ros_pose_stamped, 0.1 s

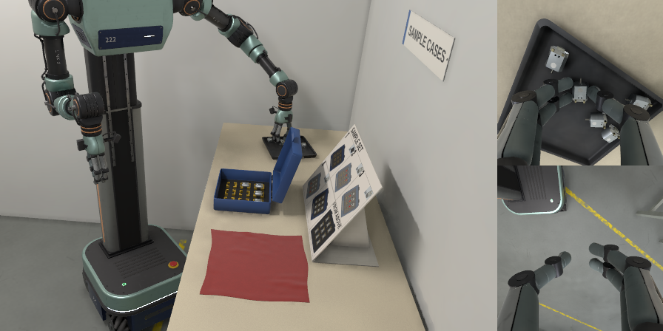R 355 -235 127, 0 0 -100, 100 1 0, 23, tips 0 -21 145, 12 20 147, -12 20 147. L 264 601 21, 0 0 -100, -9 100 0, 19, tips 0 19 146, 12 -18 147, -12 -17 147. Base. Camera 1599 -595 845, -70 54 -47, 58 81 5
right_pose: {position: {x: 0.3546, y: -0.2354, z: 0.1270}, orientation: {x: -0.705, y: -0.709, z: 0.000, w: 0.001}}
right_gripper: {position: 0.0232}
right_thumb: {thumb_x: 0.0000, thumb_y: -0.0206, thumb_z: 0.1455}
right_index: {index_x: 0.0115, index_y: 0.0197, index_z: 0.1466}
right_middle: {middle_x: -0.0115, middle_y: 0.0196, middle_z: 0.1466}
left_pose: {position: {x: 0.2639, y: 0.6005, z: 0.0211}, orientation: {x: -0.047, y: 0.999, z: -0.002, w: 0.001}}
left_gripper: {position: 0.0189}
left_thumb: {thumb_x: 0.0000, thumb_y: 0.0185, thumb_z: 0.1457}
left_index: {index_x: 0.0115, index_y: -0.0175, index_z: 0.1468}
left_middle: {middle_x: -0.0115, middle_y: -0.0174, middle_z: 0.1470}
base: {forward: 0.0000, left: 0.0000, turn_left: 0.000}

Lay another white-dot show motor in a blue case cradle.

right_pose: {position: {x: 0.3545, y: -0.2354, z: 0.1271}, orientation: {x: -0.705, y: -0.709, z: 0.000, w: 0.001}}
right_gripper: {position: 0.0233}
right_thumb: {thumb_x: 0.0000, thumb_y: -0.0209, thumb_z: 0.1456}
right_index: {index_x: 0.0115, index_y: 0.0195, index_z: 0.1468}
right_middle: {middle_x: -0.0115, middle_y: 0.0195, middle_z: 0.1468}
left_pose: {position: {x: 0.2638, y: 0.6006, z: 0.0210}, orientation: {x: -0.047, y: 0.999, z: -0.002, w: 0.001}}
left_gripper: {position: 0.0032}
left_thumb: {thumb_x: 0.0000, thumb_y: 0.0165, thumb_z: 0.1447}
left_index: {index_x: 0.0115, index_y: -0.0165, index_z: 0.1458}
left_middle: {middle_x: -0.0115, middle_y: -0.0154, middle_z: 0.1460}
base: {forward: 0.0001, left: 0.0000, turn_left: 0.000}
